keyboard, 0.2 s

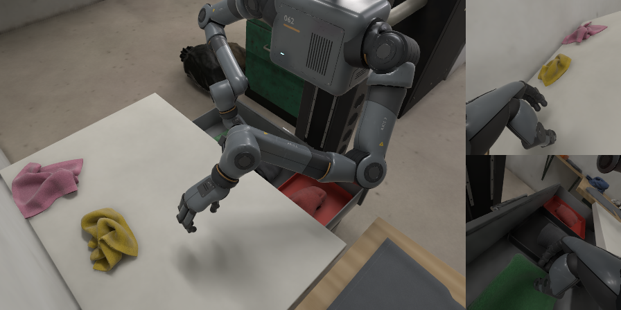R 25 902 876, -10 98 14, 69 17 -70, 23, tips 17 26 124, 25 66 125, 6 66 124, -14 65 121. L -82 728 461, -1 100 0, 89 1 45, 50, tips 17 -14 123, 27 -80 125, 6 -80 124, -16 -80 121. Base. Camera 953, 0 74 67, 100 0 0

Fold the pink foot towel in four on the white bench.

R> d4 r5 s4 k2 l2 z5 thumb 0 -2 0 index 0 3 0 middle 0 2 0 ring 0 3 0
